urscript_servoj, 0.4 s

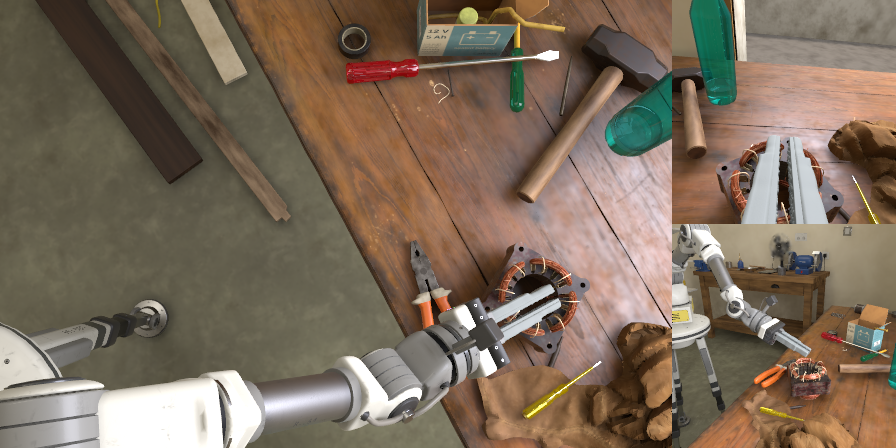R joints 63 58 -4 78 -38 -29 -149, 414 -700 891, 62 -69 -37, -74 -67 0, 7. Torso joints 225. Camera 311 -466 1693, 14 5 -99, 30 -96 0
servoj([1.0957, 1.0160, -0.0781, 1.3538, -0.6580, -0.5103, -2.6016])
rq_move(232)
set_torso([0.225])

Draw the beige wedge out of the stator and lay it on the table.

servoj([1.0792, 1.1093, -0.0927, 1.2660, -0.6293, -0.5140, -2.6067])
rq_move(228)
